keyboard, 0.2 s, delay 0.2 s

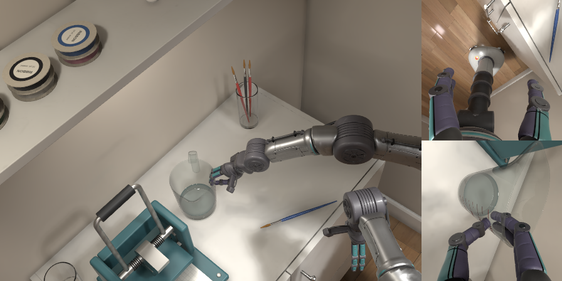R -102 1079 689, -66 75 9, -74 -67 9, 0, tips 0 -6 95, 8 4 97, -8 5 97. L 199 999 457, 0 100 0, -4 0 100, 83, tips 0 50 96, 8 -49 97, -8 -49 97. Camera 2005, -8 79 60, 99 10 0

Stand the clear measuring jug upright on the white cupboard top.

R> z82 thumb 0 -7 -2 index 0 7 -2 middle 0 9 -2
